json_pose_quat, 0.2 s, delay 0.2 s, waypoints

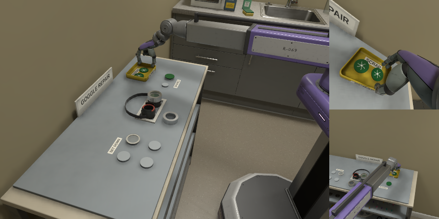R 774 -383 903, 0 0 -100, 91 -41 0, 56, tips 15 12 122, 24 83 123, 6 83 122, -8 31 78, -18 32 70. Base. Camera 686 752 1467, -2 -80 -60, -100 -2 5
{"arm": {"position": [0.774, -0.383, 0.903], "rotation": [0.001, -0.840, -0.542, 0.000], "gripper": 0.056, "thumb": [0.015, 0.012, 0.122], "index": [0.024, 0.083, 0.123], "middle": [0.006, 0.083, 0.122], "ring": [-0.008, 0.031, 0.078], "little": [-0.018, 0.032, 0.070]}, "base": [0.000, 0.000, 0.000]}

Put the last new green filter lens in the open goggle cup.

{"arm": {"position": [0.665, -0.338, 0.902], "rotation": [0.001, -0.802, -0.598, 0.001], "gripper": 0.057, "thumb": [0.015, 0.011, 0.122], "index": [0.024, 0.084, 0.123], "middle": [0.006, 0.084, 0.122], "little": [-0.018, 0.033, 0.070]}}
